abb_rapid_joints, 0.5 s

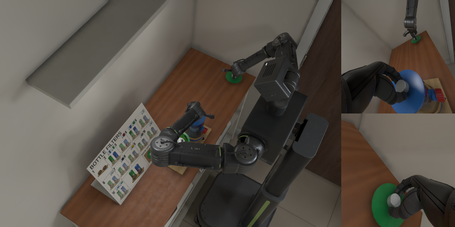R joints 56 72 -107 94 30 -62 133, 380 -509 26, 0 0 -100, 25 -97 0, 34, tips 13 16 104, 20 63 105, 6 63 105, -8 34 56, -18 33 50. L joints 90 30 -111 123 49 -45 50, 393 -27 217, 0 0 -100, -49 87 0, 25, tips 12 -19 105, 20 -57 105, 6 -57 105, -9 -36 47, -19 -35 43. Torso joints 839. Base. Camera 21 826 1704, 28 -45 -85, -85 -53 0
T_ROB_R: MoveAbsJ [55.9,72.1,-106.7,93.8,30.2,-62.3,133.0], vmax, fine, tool0;
T_ROB_R: g_MoveTo 34.3;
T_ROB_R: Set_thumb [12.7,15.9,104.3];
T_ROB_R: Set_index [20.1,62.6,105.0];
T_ROB_R: Set_middle [5.6,63.1,105.1];
T_ROB_R: Set_ring [-8.0,33.6,55.6];
T_ROB_R: Set_little [-17.7,33.0,50.2];
T_ROB_L: MoveAbsJ [89.6,30.3,-110.8,123.4,48.6,-45.0,50.3], vmax, fine, tool0;
T_ROB_L: g_MoveTo 25.1;
T_ROB_L: Set_thumb [12.2,-19.4,104.5];
T_ROB_L: Set_index [19.8,-57.4,105.5];
T_ROB_L: Set_middle [5.6,-56.8,105.4];
T_ROB_L: Set_ring [-8.9,-36.0,47.1];
T_ROB_L: Set_little [-18.6,-35.4,42.7];
Set_torso [839.4];
Set_base [0.0,0.0,0.0];

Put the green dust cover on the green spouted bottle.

T_ROB_R: g_MoveTo 21.1;
T_ROB_R: Set_thumb [12.7,20.3,104.4];
T_ROB_R: Set_index [20.1,55.2,105.1];
T_ROB_R: Set_middle [5.6,53.8,105.2];
T_ROB_R: Set_ring [-8.0,33.4,56.1];
T_ROB_R: Set_little [-17.2,33.0,50.5];
T_ROB_L: g_MoveTo 38.1;
T_ROB_L: Set_thumb [12.1,-13.2,104.5];
T_ROB_L: Set_index [19.8,-64.5,105.4];
T_ROB_L: Set_middle [5.6,-65.4,105.4];
T_ROB_L: Set_ring [-8.9,-35.5,49.1];
T_ROB_L: Set_little [-18.6,-34.9,44.1];
Set_base [-0.1,0.0,0.0];
